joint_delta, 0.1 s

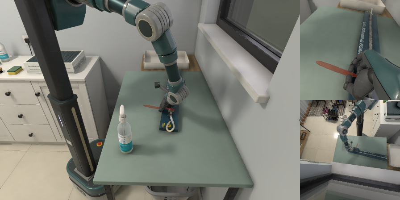R joints -29 80 -43 72 8 42 70, 173 -457 25, -21 39 -90, 94 33 -7, 1, tips 18 34 107, 20 56 108, 6 45 63, -10 43 56, -22 42 51. Torso joints 896. Base. Camera -494 -846 638, 67 46 -58, 56 -83 -1

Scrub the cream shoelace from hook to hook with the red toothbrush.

R466500502478531532465499t502515491i502486490m500499500r500500500l501499501 B500500500
